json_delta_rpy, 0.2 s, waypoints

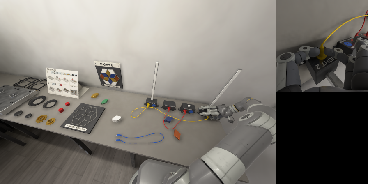R 611 -352 35, 9 57 -82, 2 82 57, 10, tips 0 -18 156, 30 95 177, 0 15 159, -30 95 176. Base. Camera 22 173 752, 73 14 -66, 19 -98 0

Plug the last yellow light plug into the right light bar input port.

{"arm": {"position": {"x": -3.8, "y": -6.0, "z": 10.8}, "grip": 0.17, "thumb": {"thumb_x": 0.0, "thumb_y": -7.0, "thumb_z": 1.0}, "index": {"index_x": 0.0, "index_y": 17.0, "index_z": -9.0}, "middle": {"middle_x": 0.0, "middle_y": 8.0, "middle_z": 1.0}, "ring": {"ring_x": 0.0, "ring_y": 20.0, "ring_z": -11.0}}, "base": {"forward": 0.3, "left": 0.0, "turn_left": 0.0}}
